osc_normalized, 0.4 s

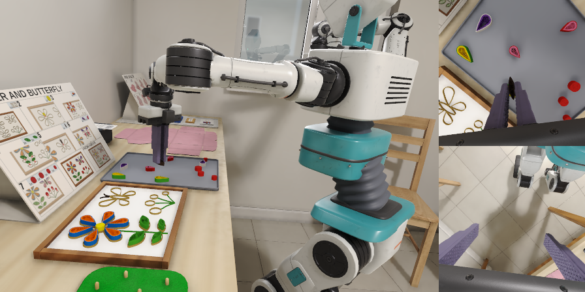R 312 -203 273, 0 0 -100, 0 100 0, 128. L 411 436 70, 1 0 -100, 19 -98 1, 12. Base. Camera -318 856 370, 71 -65 -28, -65 -75 9

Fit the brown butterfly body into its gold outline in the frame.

[0.000, 0.000, 0.000, 0.000, 0.000, 0.000, -1.00, -0.289, 0.588, -0.021, -0.004, 0.008, 0.581, 0.85, 0.000, 0.000, 0.000]
